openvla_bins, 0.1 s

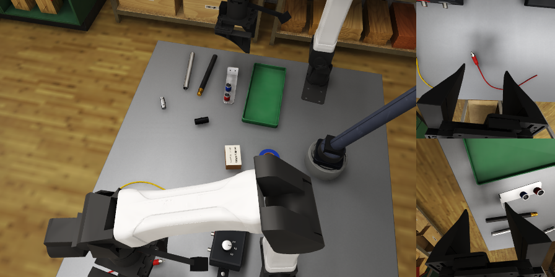R 124 -286 976, 2 54 84, -27 81 -52, 68. L -102 256 641, -1 54 84, -34 79 -51, 73. Camera 787, 0 -53 -85

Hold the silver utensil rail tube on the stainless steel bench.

125 128 128 127 131 132 122 127 122 132 128 129 133 122
